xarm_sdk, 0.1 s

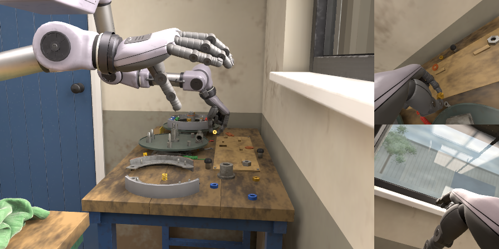R 381 -256 310, 70 26 -67, 71 -17 68, 96, tips 15 -12 123, 26 105 124, 5 106 125, -16 106 122, -40 102 103. L 387 476 75, -24 7 -97, -93 -30 21, 4, tips 14 -33 124, 22 -60 126, 5 -44 66, -12 -42 58, -28 -39 53. Base. Camera 423 -826 346, -11 98 -19, 99 11 0
right.set_servo_cartesian([380.7, -255.8, 310.0, 134.4, -17.8, 94.1])
right.set_gripper_position(850)
right.move_thumb(15.0, -12.1, 123.1)
right.move_index(25.9, 105.4, 124.4)
right.move_middle(5.0, 106.3, 125.3)
right.move_ring(-16.1, 106.2, 121.7)
right.move_little(-39.7, 102.0, 103.2)
left.set_servo_cartesian([386.8, 475.6, 75.4, 167.9, 7.7, -73.7])
left.set_gripper_position(31)
left.move_thumb(14.1, -33.4, 123.9)
left.move_index(21.6, -60.0, 125.5)
left.move_middle(5.0, -43.9, 65.9)
left.move_ring(-11.6, -42.0, 58.3)
left.move_little(-27.5, -39.3, 53.2)
base.move(0.0, 0.0, 0.0)

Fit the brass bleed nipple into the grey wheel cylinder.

right.set_servo_cartesian([380.8, -255.7, 310.0, 134.4, -17.8, 93.9])
left.set_servo_cartesian([365.1, 467.4, 89.6, 164.8, -7.1, -80.7])
left.set_gripper_position(0)
left.move_thumb(15.4, -38.9, 122.2)
left.move_index(21.6, -53.4, 123.7)
left.move_middle(5.0, -43.9, 66.0)
left.move_ring(-11.5, -41.4, 58.3)
left.move_little(-27.1, -38.7, 53.8)
